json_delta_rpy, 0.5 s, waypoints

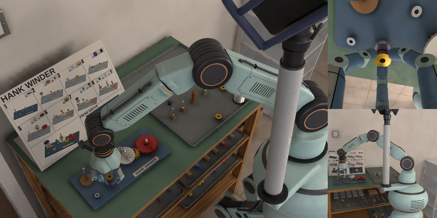R 287 528 71, 0 0 -100, -21 -98 0, 21, tips 0 -18 146, 16 9 146, -16 9 146. Base. Camera -310 821 1162, 49 -43 -76, -66 -75 0

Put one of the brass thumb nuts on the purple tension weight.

{"arm": {"position": {"x": 0.3, "y": -0.3, "z": -0.4}, "rotation": {"roll": 0.0, "pitch": 0.0, "yaw": 51.9}, "grip": 0.22, "thumb": {"thumb_x": 0.0, "thumb_y": -5.2, "thumb_z": 0.4}, "index": {"index_x": 4.3, "index_y": 2.8, "index_z": 0.4}, "middle": {"middle_x": -4.4, "middle_y": 2.9, "middle_z": 0.5}}}
